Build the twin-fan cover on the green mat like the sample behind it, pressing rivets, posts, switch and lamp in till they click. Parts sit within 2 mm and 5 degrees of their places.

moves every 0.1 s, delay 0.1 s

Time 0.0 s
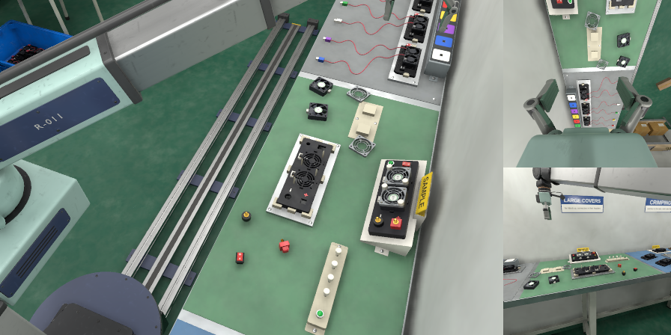C553 R585622432500600500408500539096e562572423

hold
B495500500
B482500500
B467500500
B458500500
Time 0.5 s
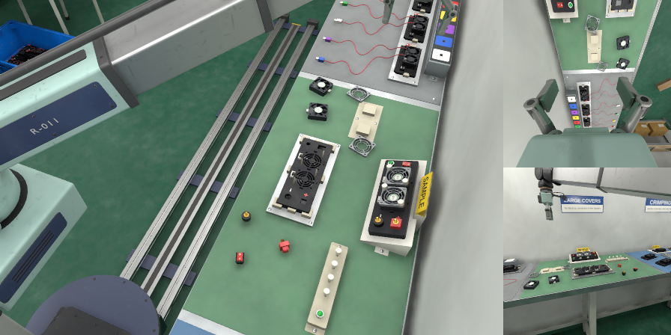C553 R583623428500600500408500539096e561572421

B459500500
B470500500
B487500500
hold
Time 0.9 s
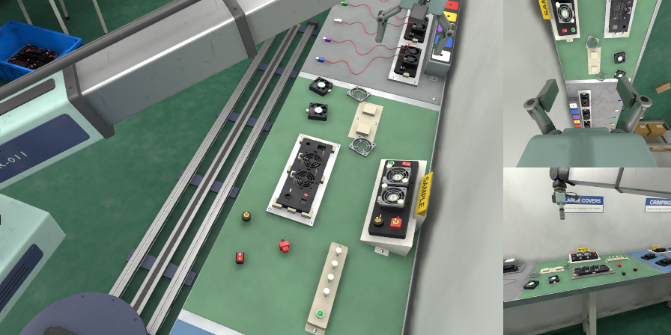C553 R577622412500600500408500539096e554572405

hold
hold
hold
hold
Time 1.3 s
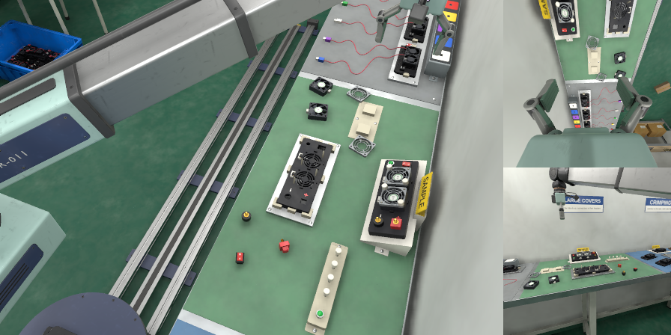C553 R577622413500600500408500539096e554572405

R497506506500501500466
R494514514500502500500
R488528526500504500500
R483539537500506500500
R478548546500507500500
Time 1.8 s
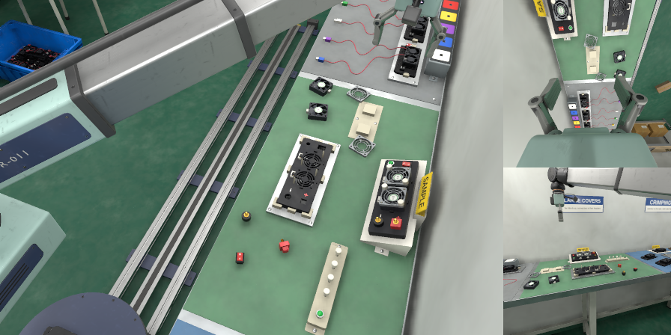C553 R576626417500600500409500540080e553575408

R475554552500508500500
R474556555500509500500
R474558556500509500500
R474558556500509500500
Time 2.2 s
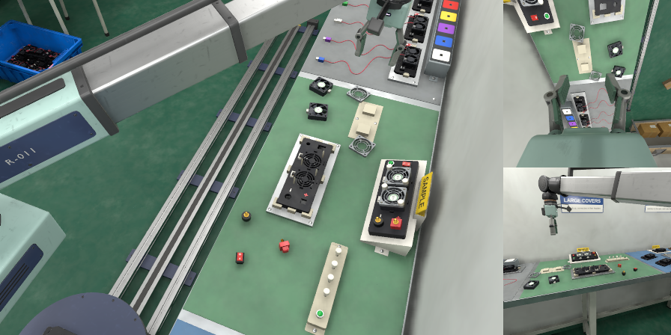C553 R569642432500600500412500548062e547590422

R474558556500509500500
R474558555501509500500
R474557554501509500500
R476553549501508500500
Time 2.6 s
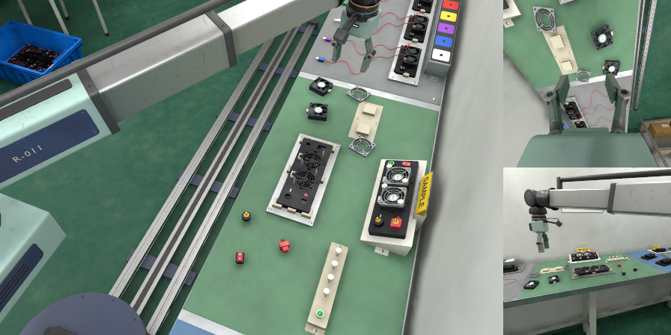C553 R562658448500600499417500555062e540606438

R480549542500506500500
R484547535500505500500
R487546528500504500500
R491542520
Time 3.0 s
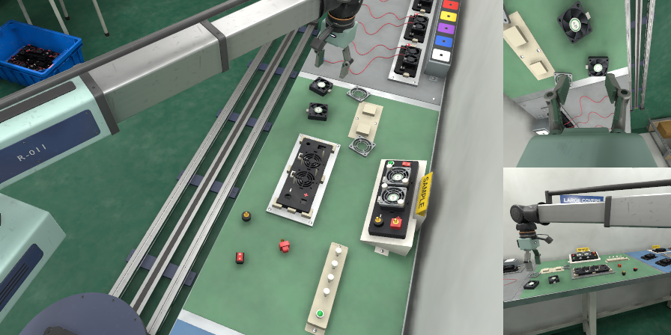C553 R555675464500600500422500562062e534621451

R494534512501502500500
R497522506
R498511502
hold
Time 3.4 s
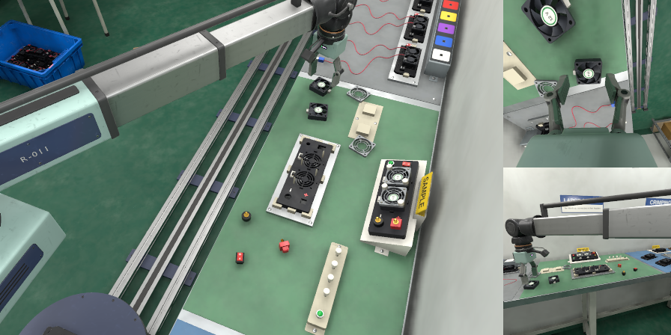C553 R553689470500600500424500565062e532631455

hold
hold
R500504500
R500508500
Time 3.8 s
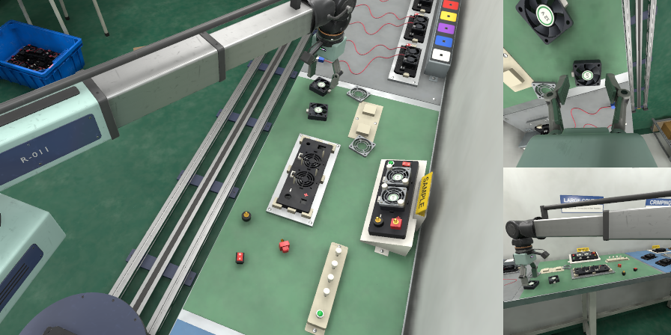C553 R552690470500600500424500565062e532632455

R500511501499500500500
R500511501
R500509500
R500506500
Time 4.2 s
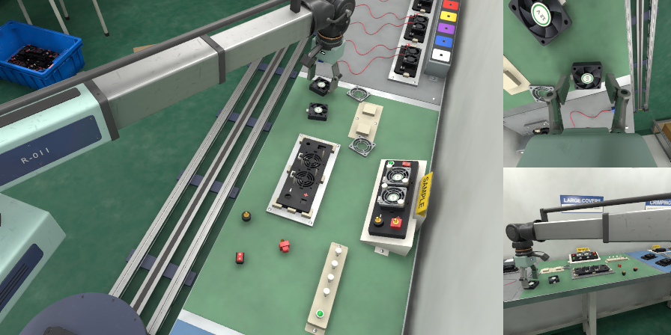C553 R552693470500600500424500565062e532634456

hold
hold
R500500500500500500478
hold
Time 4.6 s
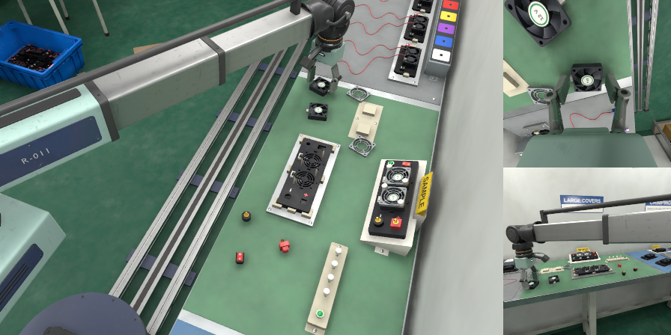C553 R552694470500600500424500565062e532636456

hold
hold
hold
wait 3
R499491499500501500500
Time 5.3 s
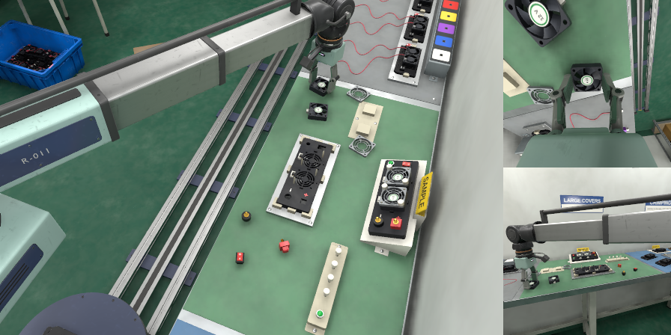C553 R552694470500600500424500565049e532636456

R499481495500504500500
R496472484500516500500
R494468471500528500500
R491473460500539500500
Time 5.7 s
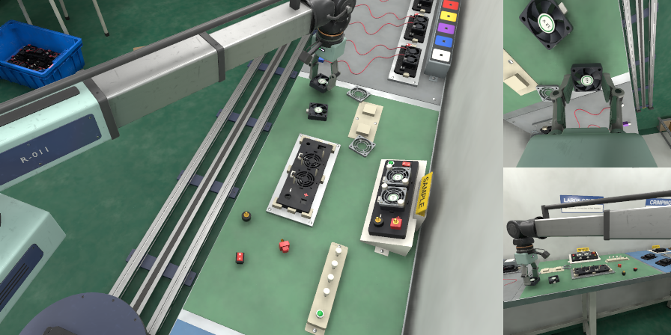C553 R552688468500600499430500571049e532632454

R490480453500545500500
R490489450500548500500
R490494449500549500500
R489496449500549500500
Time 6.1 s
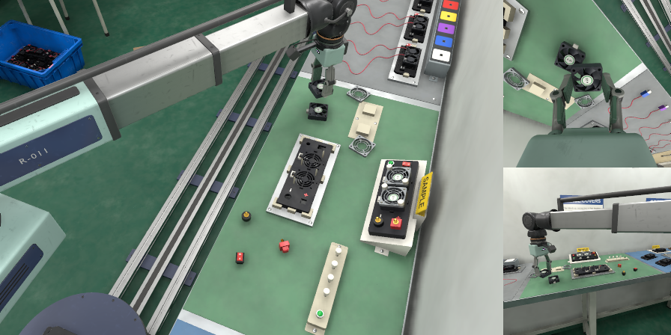C553 R549682455500600500465500594049e528625441

R489496449500550500500
R489497450500550500500
R490497449500550500500
R489497449500549500500
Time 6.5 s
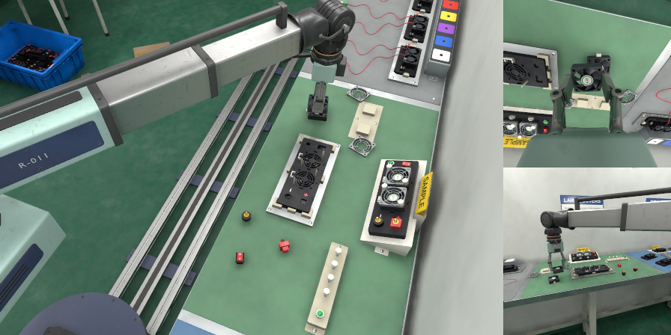C553 R544681437500600500525500597049e523624426

R489497449499549500500
R489497449499550500500
R490497449499550500500
R490497449500550500500
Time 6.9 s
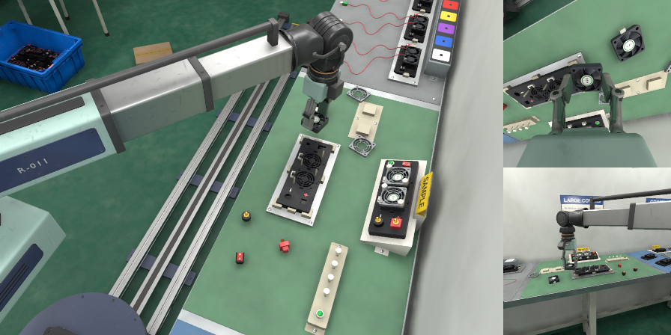C553 R541680421500600500572500570049e519624412

R489497449500550500500
R489498450500550500500
R489498449500549500500
R489499450500549500500
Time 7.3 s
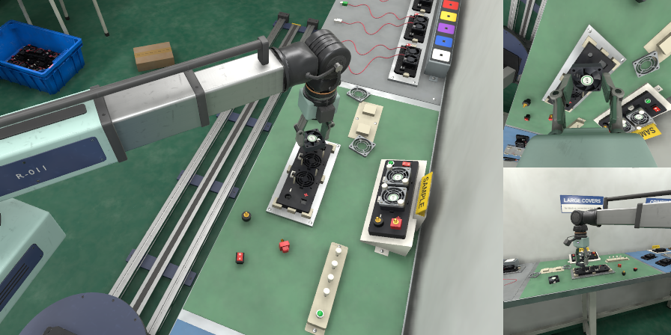C553 R537679405500600500597500522049e514623397

R490500451500548500500
R491504459500541500500
R493506469499531500500
R496506481499519500500
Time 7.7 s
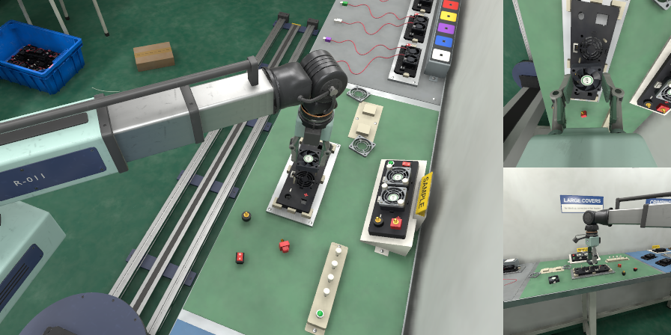C553 R533679391500600501596500473049e510623384

R498503490
hold
hold
hold
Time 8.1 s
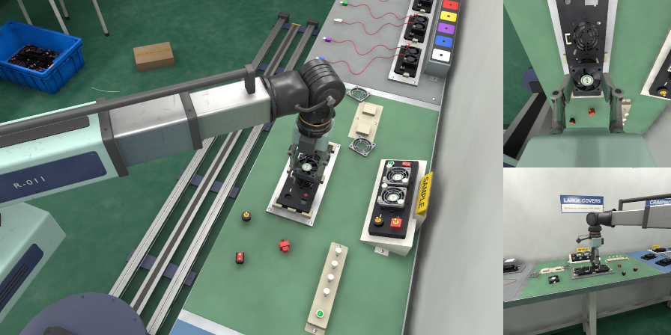C553 R533680387500600500592500462049e509624380

hold
R500503500501500500500
R500506501
R500508501
R500509500
R500510500
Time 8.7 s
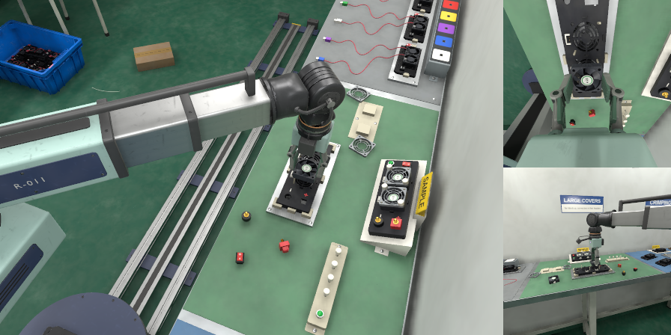C553 R533682387500600500592500462049e509625379

R500511500
R500512500
R500513500
R500515500500500501500
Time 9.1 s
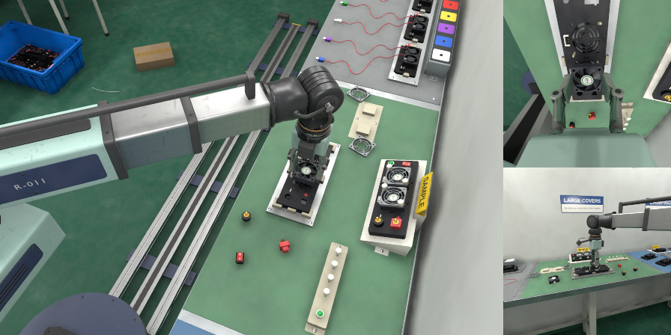C553 R533684387500600501592500462049e509627379

R500516500
R500516500
R500516500
hold
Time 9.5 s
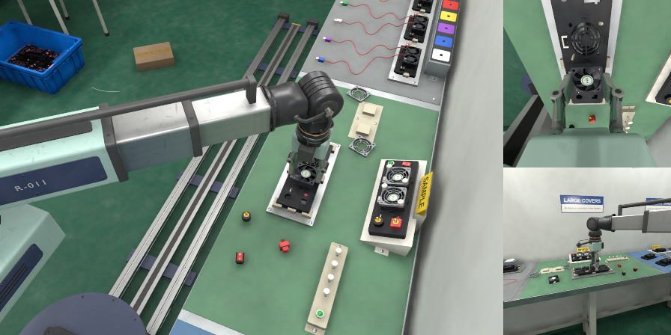C553 R533687387500600501592500462049e509630379

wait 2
R500504500
R500501500500500500513
R500500500
hold
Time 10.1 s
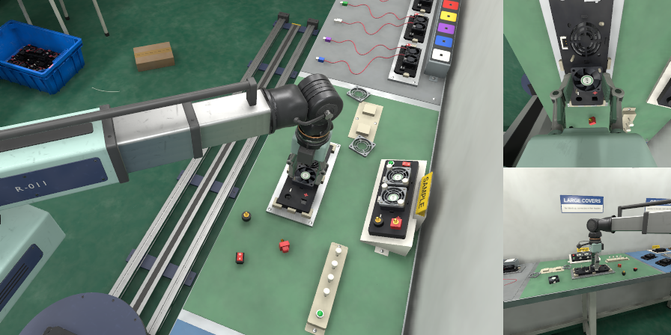C553 R533688387500600501592500462049e509631379

hold
R500499500
hold
hold
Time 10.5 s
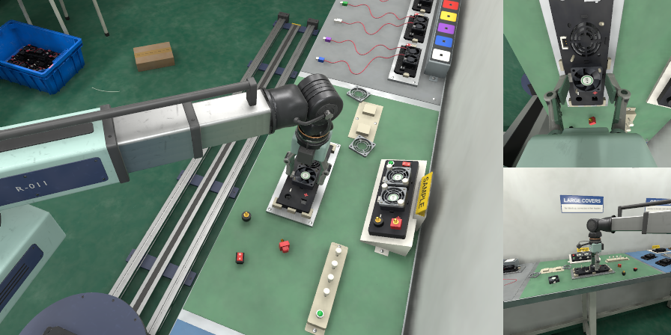C553 R533688387500600501592500462062e509631379

hold
R501493504
R502487510500499500500
R506484526500497500500
R510486543500496500500
